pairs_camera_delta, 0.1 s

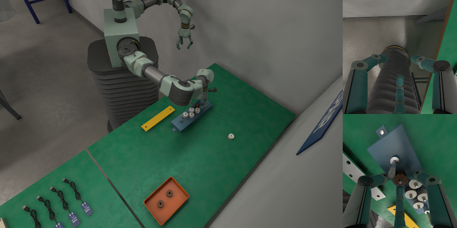R 168 -62 1200, -5 59 81, -29 77 -57, 35, tips 0 -25 147, 22 13 146, -22 13 146. L 88 -508 1405, -4 58 81, 95 28 -15, 61, tips 0 38 146, 33 -19 146, -33 -19 147. Base. Camera 1787, 4 -58 -81

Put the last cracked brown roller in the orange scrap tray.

R: position x=+0 y=+4 z=+4 rotation rx=+0.0 ry=+0.2 rz=+0.0 grip=-7 thumb thumb_x=+0 thumb_y=+5 thumb_z=+0 index index_x=-4 index_y=-2 index_z=+0 middle middle_x=+4 middle_y=-2 middle_z=+0 | L: position x=+0 y=+0 z=+0 rotation rx=-0.1 ry=+0.0 rz=+0.0 grip=+1 thumb thumb_x=+0 thumb_y=+1 thumb_z=+0 index index_x=+1 index_y=+0 index_z=+0 middle middle_x=+0 middle_y=-1 middle_z=+0 | base forward=+0 left=+0 turn_left=+0.0
